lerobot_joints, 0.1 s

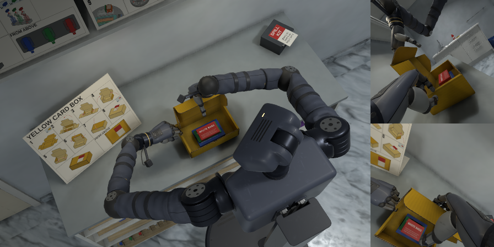R joints 64 13 -69 100 45 -99 76, 491 35 1064, -26 6 -96, 97 0 -26, 86, tips 15 -4 125, 21 97 125, 4 98 126, -12 98 122, -27 96 106. L joints 47 50 -78 77 -28 54 71, 471 153 922, 0 -55 -84, -4 83 -55, 1, tips 16 -37 122, 16 -63 125, 6 -44 69, -10 -41 61, -21 -40 55. Torso joints 830. Base. Camera -202 301 2530, 40 -11 -91, -45 -89 -9
{"right_j1.pos": 64.0, "right_j2.pos": 12.9, "right_j3.pos": -69.4, "right_j4.pos": 100.3, "right_j5.pos": 44.9, "right_j6.pos": -99.5, "right_j7.pos": 75.7, "right_grip.pos": 90, "right_thumb_x.pos": 14.9, "right_thumb_y.pos": -3.7, "right_thumb_z.pos": 124.6, "right_index_x.pos": 21.2, "right_index_y.pos": 97.1, "right_index_z.pos": 125.3, "right_middle_x.pos": 4.2, "right_middle_y.pos": 97.6, "right_middle_z.pos": 125.6, "right_ring_x.pos": -12.3, "right_ring_y.pos": 97.6, "right_ring_z.pos": 121.8, "right_little_x.pos": -27.1, "right_little_y.pos": 96.3, "right_little_z.pos": 106.4, "left_j1.pos": 46.5, "left_j2.pos": 50.3, "left_j3.pos": -78.5, "left_j4.pos": 77.1, "left_j5.pos": -28.0, "left_j6.pos": 54.0, "left_j7.pos": 70.6, "left_grip.pos": 1, "left_thumb_x.pos": 15.5, "left_thumb_y.pos": -36.8, "left_thumb_z.pos": 122.2, "left_index_x.pos": 15.7, "left_index_y.pos": -62.5, "left_index_z.pos": 124.8, "left_middle_x.pos": 6.2, "left_middle_y.pos": -43.6, "left_middle_z.pos": 68.7, "left_ring_x.pos": -10.0, "left_ring_y.pos": -40.9, "left_ring_z.pos": 61.1, "left_little_x.pos": -21.1, "left_little_y.pos": -40.3, "left_little_z.pos": 55.2, "t1.pos": 830.0, "forward.pos": 0.0, "left.pos": 0.0, "turn_left.pos": 0.0}

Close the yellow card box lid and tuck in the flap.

{"right_j1.pos": 63.3, "right_j2.pos": 14.1, "right_j3.pos": -71.9, "right_j4.pos": 108.2, "right_j5.pos": 45.9, "right_j6.pos": -102.4, "right_j7.pos": 82.2, "right_grip.pos": 89, "right_thumb_x.pos": 14.9, "right_thumb_y.pos": -3.6, "right_thumb_z.pos": 124.6, "right_index_x.pos": 21.1, "right_index_y.pos": 97.0, "right_index_z.pos": 125.6, "right_middle_x.pos": 4.2, "right_middle_y.pos": 97.3, "right_middle_z.pos": 125.6, "right_ring_x.pos": -12.2, "right_ring_y.pos": 97.7, "right_ring_z.pos": 121.8, "right_little_x.pos": -27.6, "right_little_y.pos": 97.9, "right_little_z.pos": 105.6, "left_j1.pos": 46.5, "left_j2.pos": 50.4, "left_j3.pos": -78.7, "left_j4.pos": 77.1, "left_j5.pos": -28.3, "left_j6.pos": 53.9, "left_j7.pos": 70.6, "left_grip.pos": 0, "left_thumb_x.pos": 15.5, "left_thumb_y.pos": -36.6, "left_thumb_z.pos": 122.3, "left_index_x.pos": 16.3, "left_index_y.pos": -57.5, "left_index_z.pos": 123.6, "left_middle_x.pos": 6.0, "left_middle_y.pos": -43.5, "left_middle_z.pos": 69.3, "left_ring_x.pos": -10.1, "left_ring_y.pos": -40.9, "left_ring_z.pos": 60.9, "left_little_x.pos": -20.7, "left_little_y.pos": -40.4, "left_little_z.pos": 55.1, "t1.pos": 829.6, "forward.pos": 0.0, "left.pos": 0.0, "turn_left.pos": 0.0}
